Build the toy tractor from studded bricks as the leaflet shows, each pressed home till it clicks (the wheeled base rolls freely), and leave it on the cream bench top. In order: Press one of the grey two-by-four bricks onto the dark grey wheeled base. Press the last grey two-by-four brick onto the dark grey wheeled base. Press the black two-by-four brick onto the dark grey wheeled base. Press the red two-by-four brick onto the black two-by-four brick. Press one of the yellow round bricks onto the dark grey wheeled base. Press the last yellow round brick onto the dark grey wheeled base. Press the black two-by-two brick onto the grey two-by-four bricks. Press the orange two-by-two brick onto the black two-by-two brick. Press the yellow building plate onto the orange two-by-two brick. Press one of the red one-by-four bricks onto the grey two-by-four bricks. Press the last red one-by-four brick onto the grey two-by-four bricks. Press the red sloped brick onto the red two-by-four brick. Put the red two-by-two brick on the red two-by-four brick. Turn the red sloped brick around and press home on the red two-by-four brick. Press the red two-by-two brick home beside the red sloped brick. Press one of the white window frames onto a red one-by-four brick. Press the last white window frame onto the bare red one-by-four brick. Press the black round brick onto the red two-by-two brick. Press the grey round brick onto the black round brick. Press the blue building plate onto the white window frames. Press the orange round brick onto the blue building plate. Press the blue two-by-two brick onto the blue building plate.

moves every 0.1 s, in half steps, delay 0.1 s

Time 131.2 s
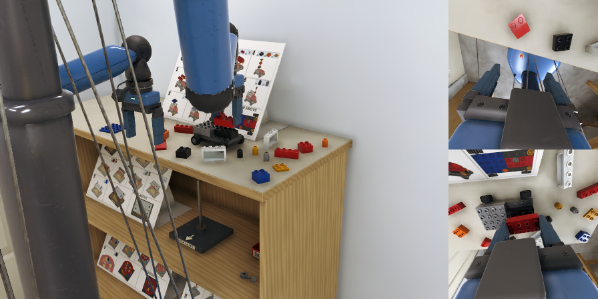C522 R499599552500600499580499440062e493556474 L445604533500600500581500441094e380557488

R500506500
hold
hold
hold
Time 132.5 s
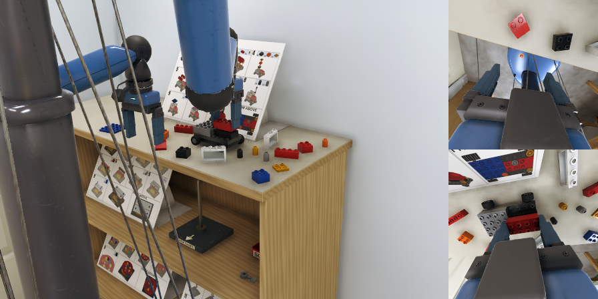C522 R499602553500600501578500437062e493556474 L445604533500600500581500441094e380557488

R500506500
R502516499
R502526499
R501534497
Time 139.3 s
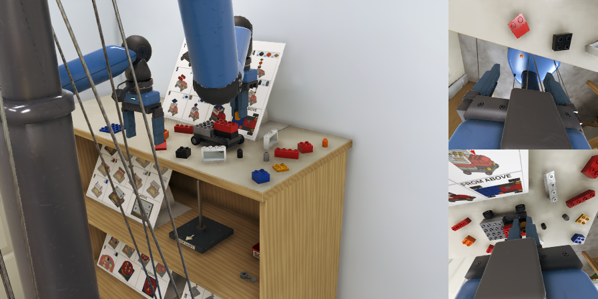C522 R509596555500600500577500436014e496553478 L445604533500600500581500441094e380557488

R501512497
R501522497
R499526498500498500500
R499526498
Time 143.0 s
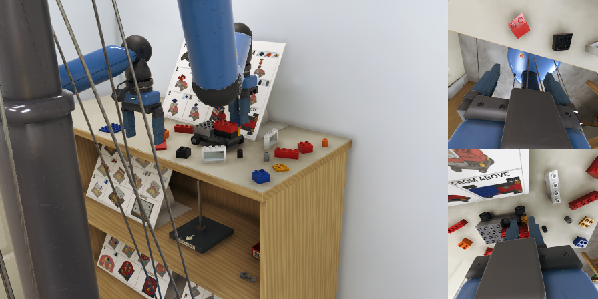C522 R509598554500600500578500437024e496554477 L445604533500600500581500441094e380557488

R569502452500508500500
R592512439498508501500
R602516433500510500500
R604516432500510500500
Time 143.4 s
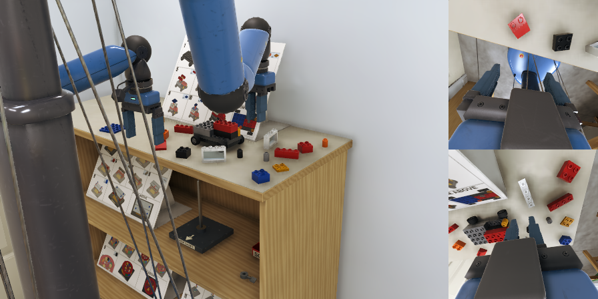C522 R523597545500600500574500433024e500556471 L445604533500600500581500441094e380557488

R603514430500510500500
R604512432499510498500
R603512430499510498500
R604508432499510498500
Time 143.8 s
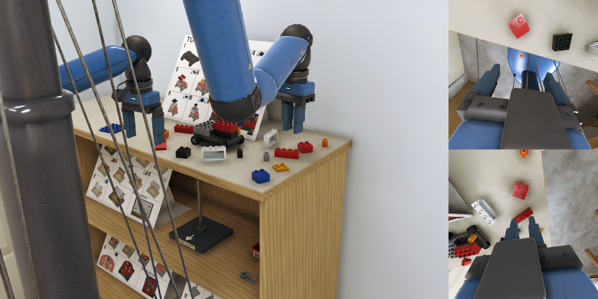C522 R543600532499600500569501428024e506558463 L445604533500600500581500441094e380557488

R604506432499510498500
R604506432499510498500
R600504434500510500500
R594502439500510500500
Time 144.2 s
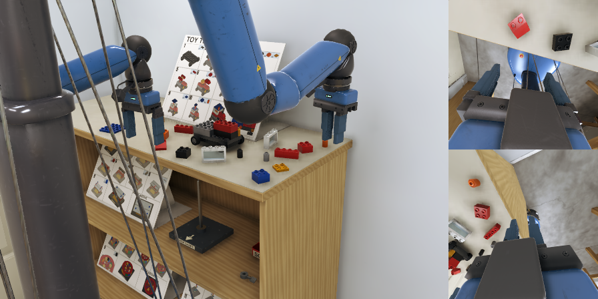C522 R569602514500600500563500422024e513558459 L445604533500600500581500441094e380557488

R578504451499510498500
R554510466499508498500
R528508481499506498500
R510502494
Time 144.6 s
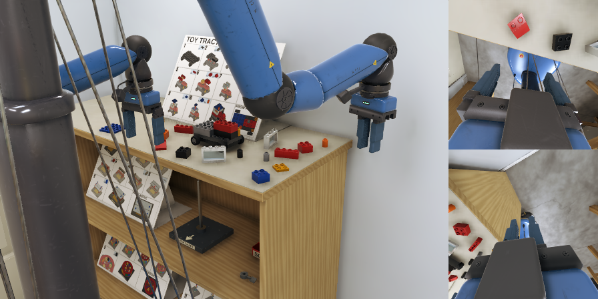C522 R585603503499600500557501418024e521555458 L445604533500600500581500441094e380557488

hold
hold
R500500500
R500500500 L500498500
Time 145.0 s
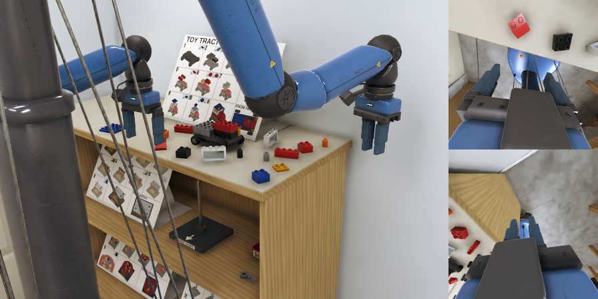C522 R587604502500600500556500417024e521555458 L445604533500600500581500441094e380557488

R500490500e500490500 L500490500e500490500
R500474500e500474500 L500474500e500474500
R500458500e500462500 L500460500e500462500
R500450500e500458500 L500450500e501460502
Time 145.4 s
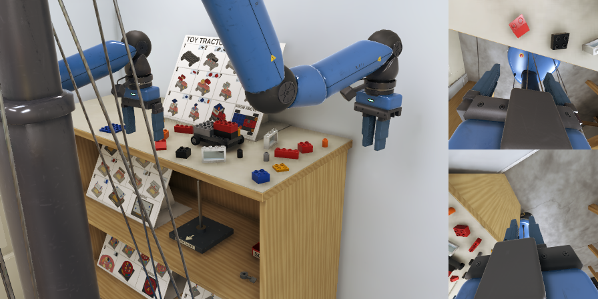C522 R587600502500600500556500417024e521553458 L445600533500600500581500441094e380554488

R500450500e500458500 L500450500e501460502
R500456500e500460500 L500456500e500460500
R500464500e500460500 L500464500e500460500
R500476500e497464499 L500476500e497462499
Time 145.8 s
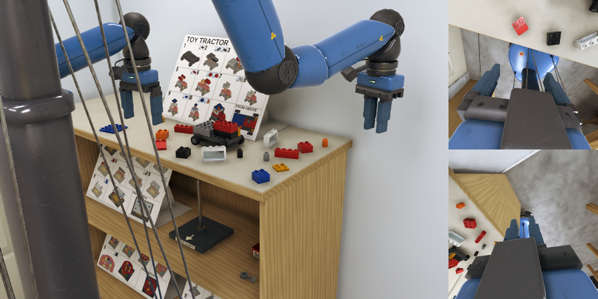C522 R587589502500600500556500417024e521543458 L445589533500600500581500441094e380545488

hold
hold
hold
R500498500
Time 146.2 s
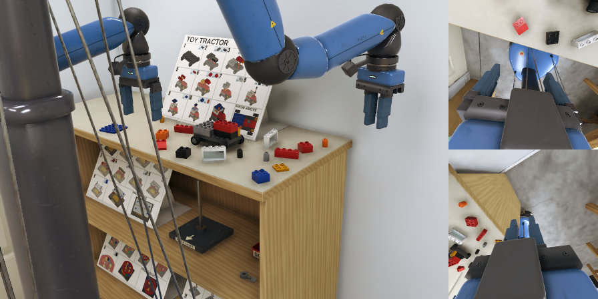C522 R587588502500600500556500417024e521539458 L445588533500600500581500441094e380541488

hold
L499498505500500500460
L499494522500502500460
L498492548500502500460
L499494580500502500500
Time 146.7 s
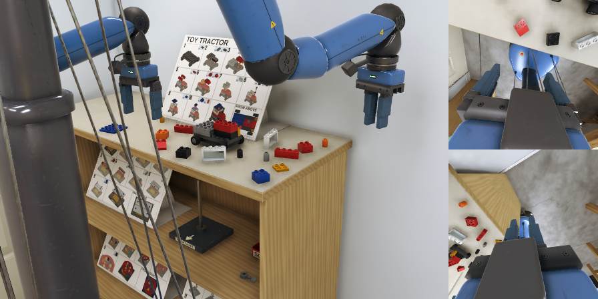C522 R587587502500600500556500417024e521539458 L445587535500600500581500441093e382541488

L499498605500502500460
L497502616501504502467
L497504620501504502500
L497508620501504502500
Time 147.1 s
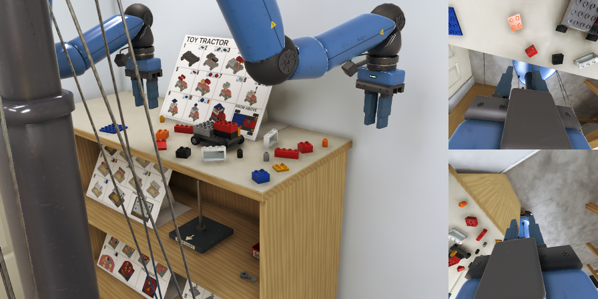C522 R587588502500600500556500417024e521539458 L445587556500600499579499439035e398546494

L496512619503504501500
L496516619
L496522619502504499500
L497528616500504500500
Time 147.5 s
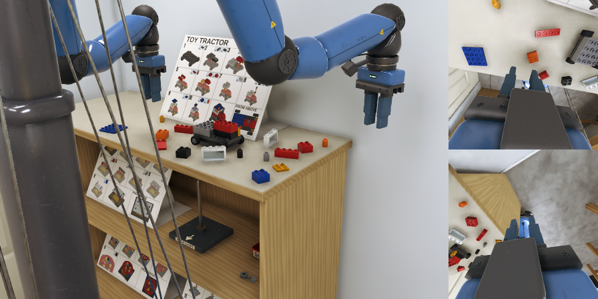C522 R587588502500600500556500417024e521539458 L444589582500600500578500437031e410547512

L500538609501504502500
L499552596
L499558573503502501500
L500554544
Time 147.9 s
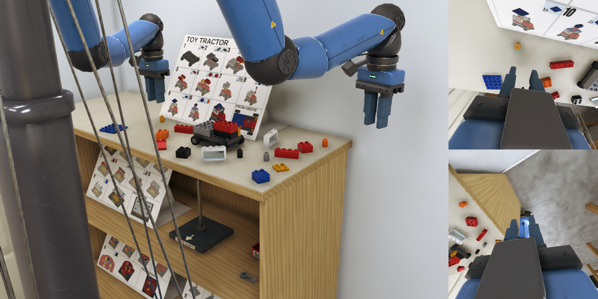C522 R587588503500600500556500417024e521539458 L443598606500600499576500435031e416544531

L502542520502502499500
L501528506
L501514502
L502506499
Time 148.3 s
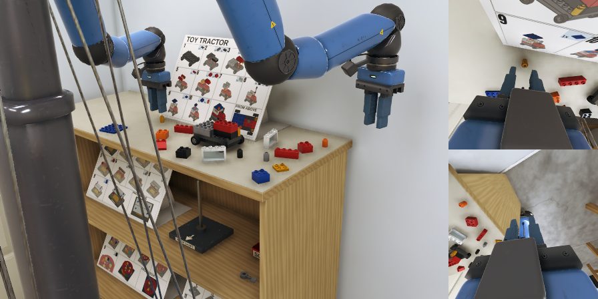C522 R587588502500600500556500417024e521539458 L443608612500600499575500434031e418542537

hold
hold
hold
L500506500
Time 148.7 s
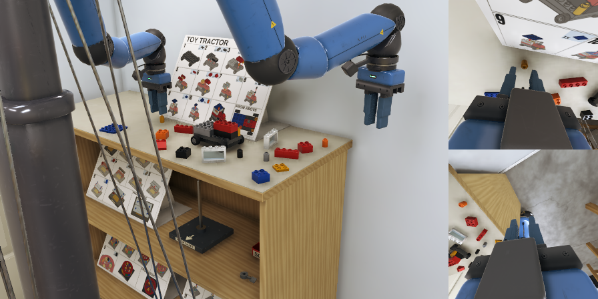C522 R587588502500600500556500417024e521539458 L443608612500600500575500434031e418542537

L503514501
L503522501
L503524501
L500522500
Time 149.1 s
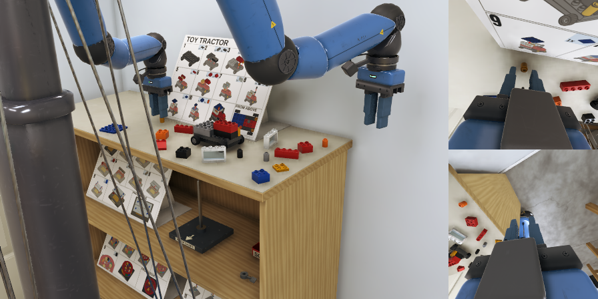C522 R587588502500600500556500417024e521539458 L444612612500600500575500434031e418542537

L500518500500500500469
L500510500
L500504500
L500502500
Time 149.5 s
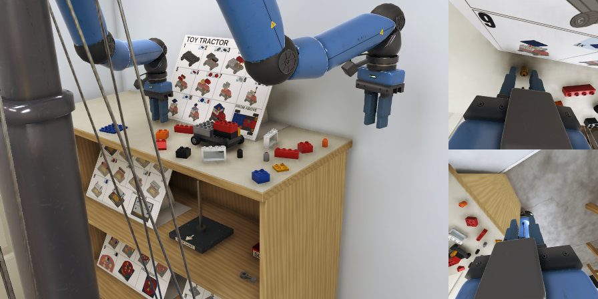C522 R587588502500600500556500417024e521539458 L444616612500600500575500434024e418541538

hold
hold
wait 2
L499478498
L501454497
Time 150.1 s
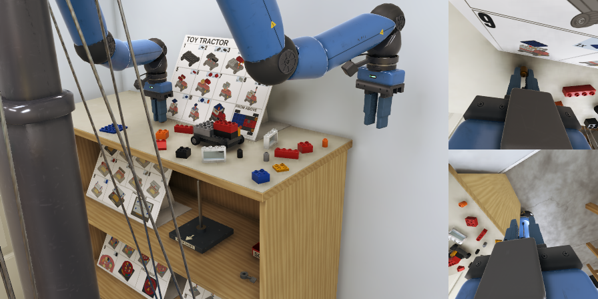C522 R587588502500600500556500417024e521539458 L444616612500600500575500434014e418541538

L508432490
L517420478
L538424450
L558438421500498500500
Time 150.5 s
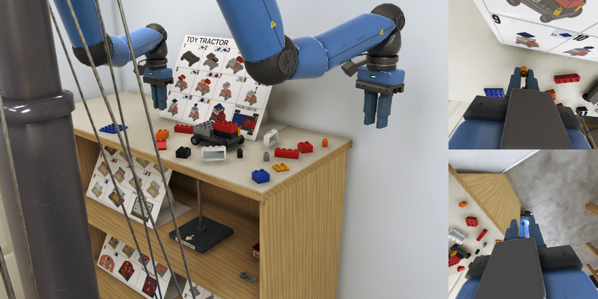C522 R587588503500600500556500417024e521539458 L446602610500600500575500434014e418543535

L572452406
L576464401
L577476399
L579484398
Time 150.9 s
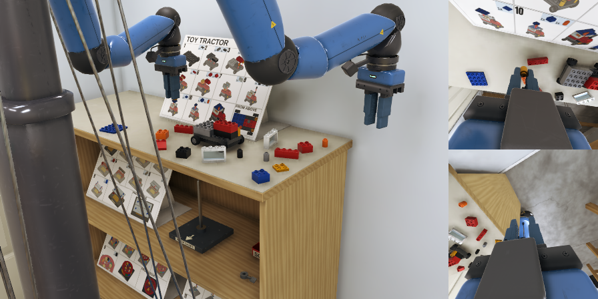C522 R587588502500600500556500417024e521539458 L458592594500600501576501435014e418545524

L579488398497498499500
L579490398
L580496396
L580502396
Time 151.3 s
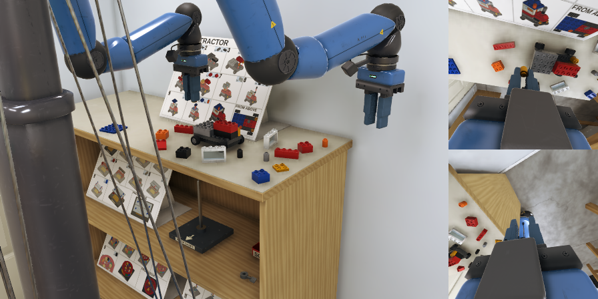C522 R587587502500600500556500417024e521539458 L477588569500600501577501436014e419546517

L576510401
L570520410499498498500
L552530432
L533534457
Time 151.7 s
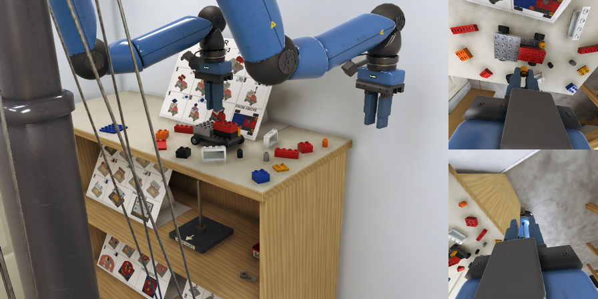C522 R587588502500600500556500417024e521539458 L494590548500600501577501436014e422546514

L517528481
L506520494
L500510500500500500500
hold
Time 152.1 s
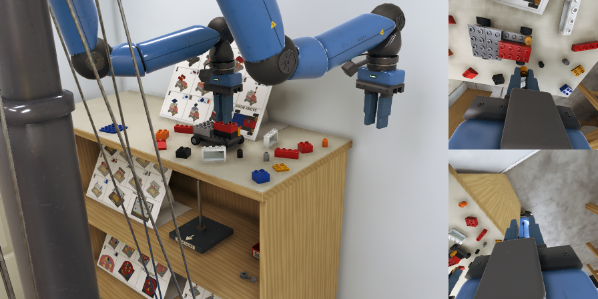C522 R587588502500600500556500417024e521539458 L498596542500600500577500436014e424546513

hold
hold
L500510500
L500522500
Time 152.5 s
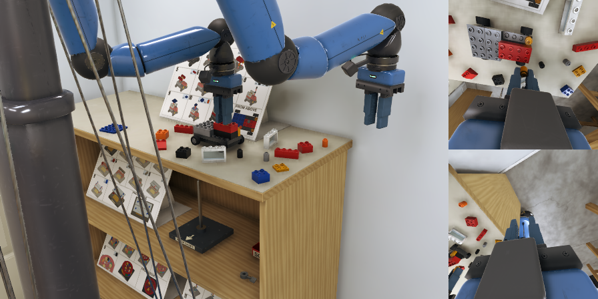C522 R587588502500600500556500417024e521539458 L498596542500600500577500436014e424546513

L500528500
L500528500
L500526500
L501524502
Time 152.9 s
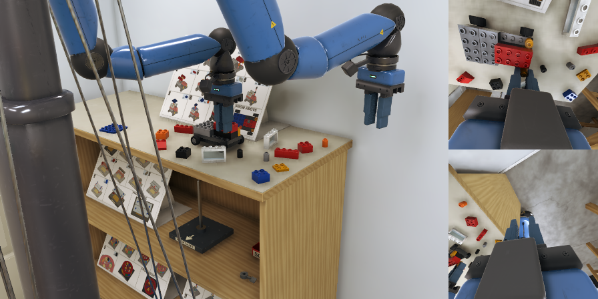C522 R587588502500600500556500417024e521539458 L498602542500600500577500436014e423546513

L501518502
L503510501
L500506500
hold
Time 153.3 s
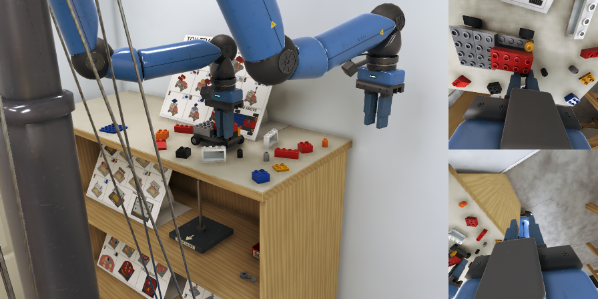C522 R587588502500600500556500417024e521539458 L498606542500600500577500436014e424546513

L500502500
L500502500
L500502500
L500502500
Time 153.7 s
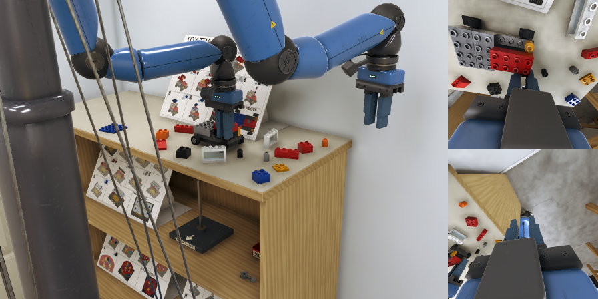C522 R587587502500600500556500417024e521539458 L498607542500600500577500436014e424546513

L500504500
L499506498
L499510498
L498514501
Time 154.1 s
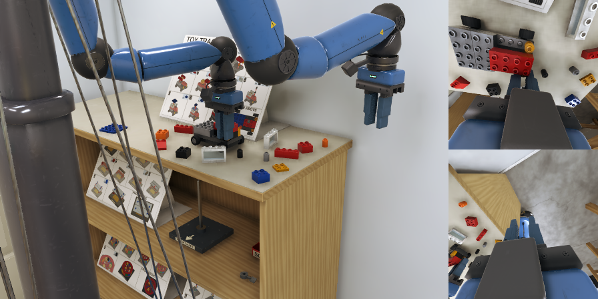C522 R587587502500600500556500417024e521539458 L499607542500600500577500436014e424546513

L498510501
hold
L498506501
L498502501
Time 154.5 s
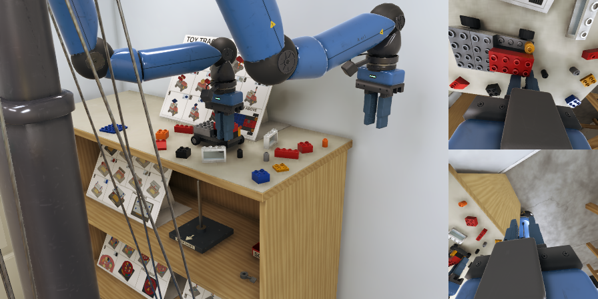C522 R587587502500600500556500417024e521539458 L499608542500600500577500436014e424546514

hold
L499500498
hold
hold
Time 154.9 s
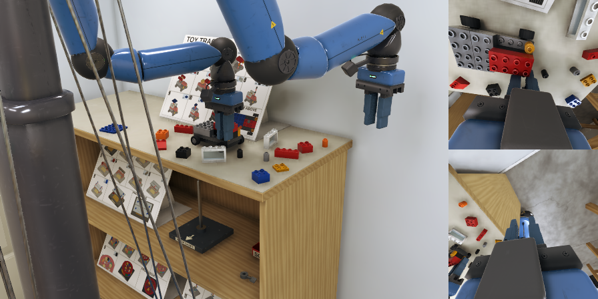C522 R587588502500600500556500417024e521539458 L498608542500600500577500436014e424546513

hold
L500500500500502500510
hold
hold
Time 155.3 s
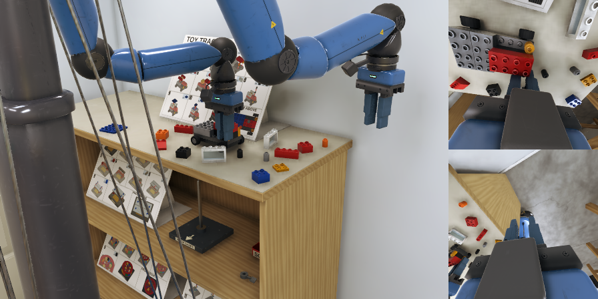C522 R587587502500600500556500417024e521539458 L498608542500600500577500436014e424546513

hold
L500496500
L500480500
L498460501
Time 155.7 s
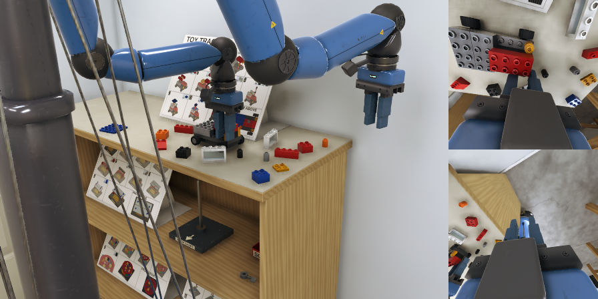C522 R587587502500600500556500417024e521539458 L498608542500600500577500436024e424546513

L497438499500504500500
L492428498500512500523
L478442494500532500500
L459468489498552501500
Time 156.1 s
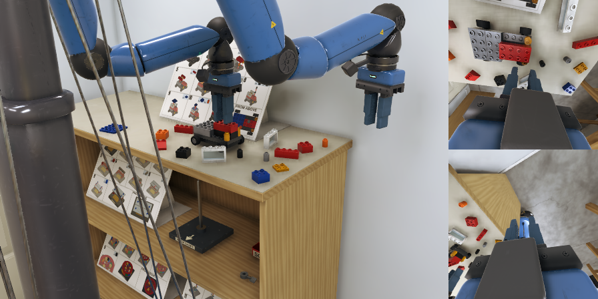C522 R587588502500600500556500417024e521539458 L497594542501600500572500430024e423546513

L442490488498566501500
L434504486500572500500
L430516484501574502500
L433528484501574502500
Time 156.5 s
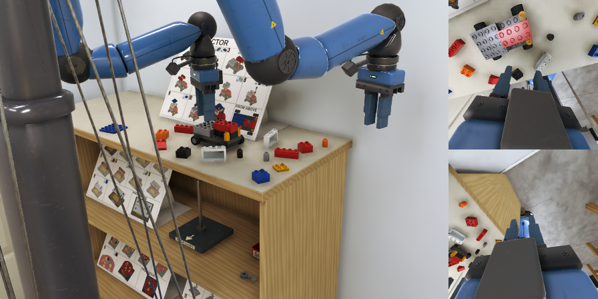C522 R587588502500600500556500417024e521539458 L484592539500600500529500404047e413547510

L438542486500572500500
L446552488500564500500
L463554492500546500500
L479548496500530500500
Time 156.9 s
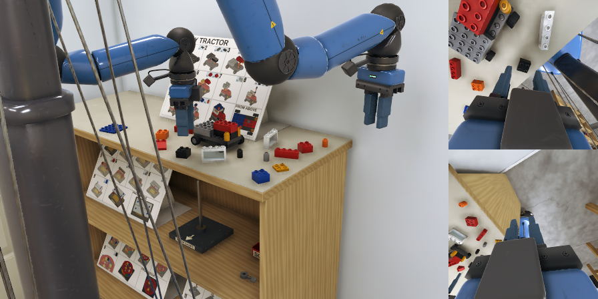C522 R587587502500600500556500417024e521539458 L471602536500600500479500402047e400547504

L491534496500516500500
L499518498
hold
L500500500
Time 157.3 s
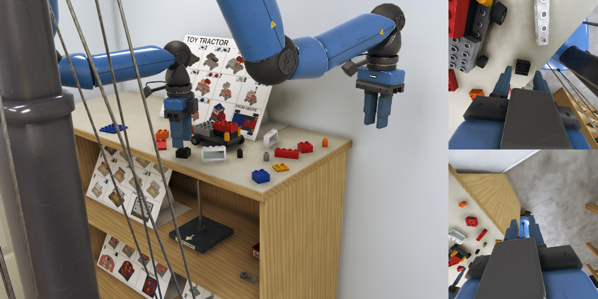C522 R587588502500600500556500417024e521539458 L470608536500600500469500405047e397546502

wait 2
L501508502500502500500
L501516502
L501522502
L501524502
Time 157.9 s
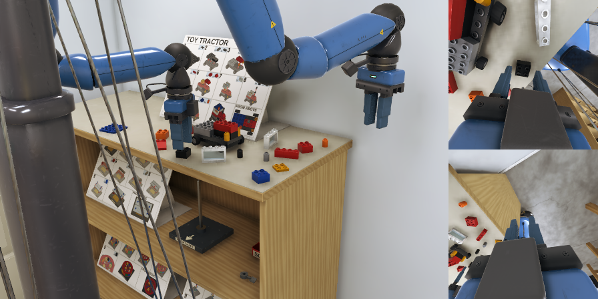C522 R587587502500600500556500417024e521539458 L470610536500600500468500405047e397547503

L500522500
L500516500500500500460
L499510498500500500460
L500506500500500500460
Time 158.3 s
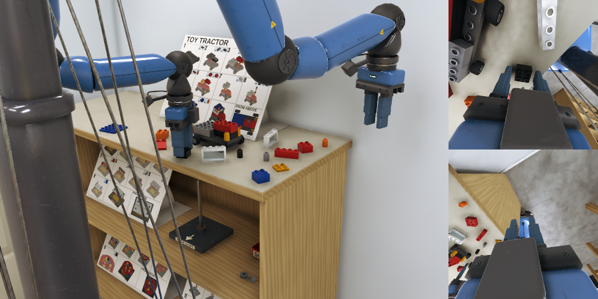C522 R587588502500600500556500417024e521539458 L470615536500600500468500405047e398547503

hold
L500500500500500500468
hold
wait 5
L499478498
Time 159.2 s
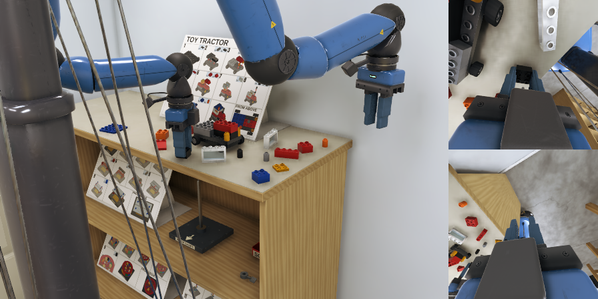C522 R587588502500600500556500417024e521539458 L470616536500600500468500405030e398547503

L500454500
L505430509500504500500
L513414522500510500500
L532420551500522500500
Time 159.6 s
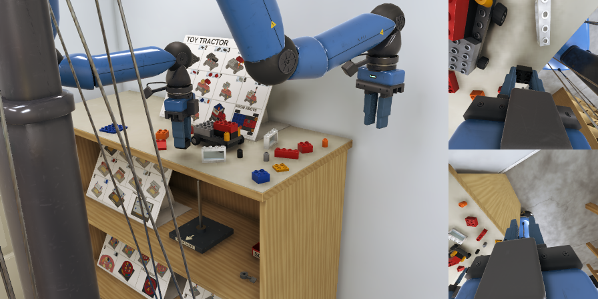C522 R587587502500600500556500417024e521539458 L470606537500600500467500406030e398547503

L551442579501530502500
L561470594501534502500
L558494594500534500500
L542516571502526499500
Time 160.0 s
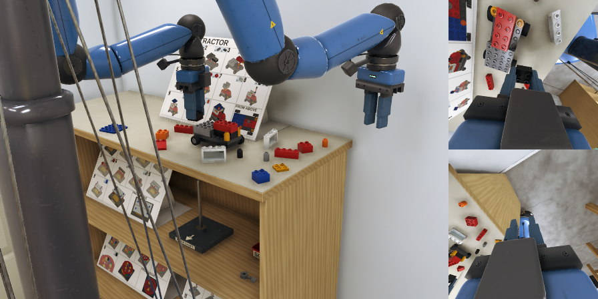C522 R587587502500600500556500417024e521539458 L480594552500600500448500414030e413547510

L523530540502518499500
L510528517502510499500
L502518503
L499510498
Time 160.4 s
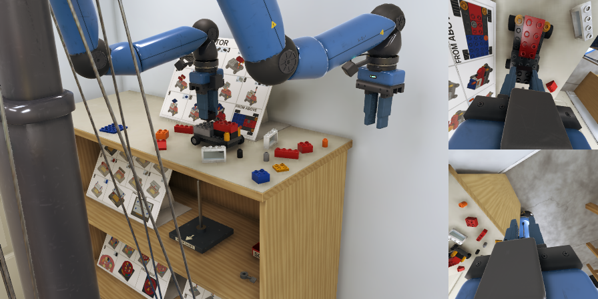C522 R587588503500600500556500417024e521539458 L487598563500600500436500423030e421546517

hold
hold
hold
L501504497
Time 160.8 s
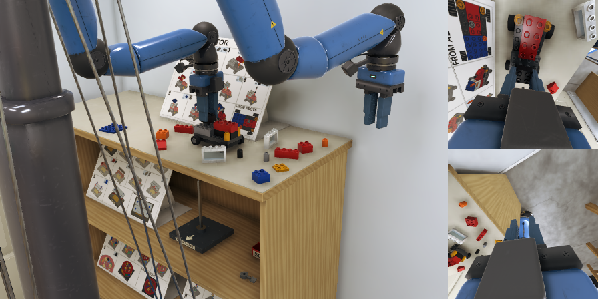C522 R587588502500600500556500417024e521539458 L487600563500600500436500423030e421546517

L501508497
L499508498500502500500
L500506500
L500504500
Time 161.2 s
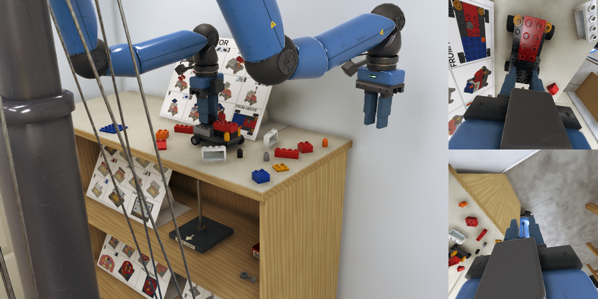C522 R587587502500600500556500417024e521539458 L487601562500600500436500424030e421546517

L500502500
L500502500
L500502500
L500504500
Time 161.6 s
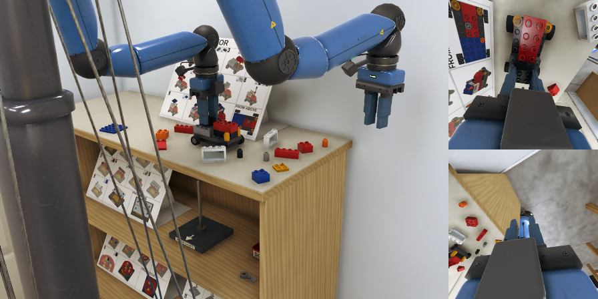C522 R587588502500600500556500417024e521539458 L487602562500600500435500424030e421546517

L500506500
L500512500
L498518501
L498520501
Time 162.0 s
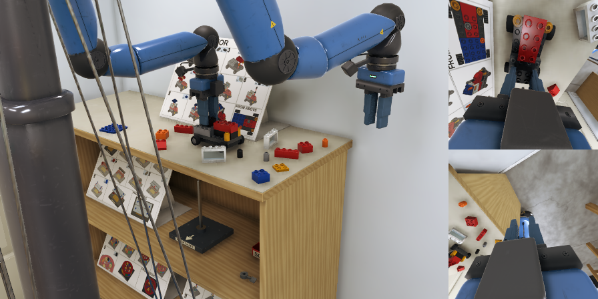C522 R587587502500600500556500417024e521539458 L487603562500600500435500424030e421546517

L498522501
hold
hold
L498512501
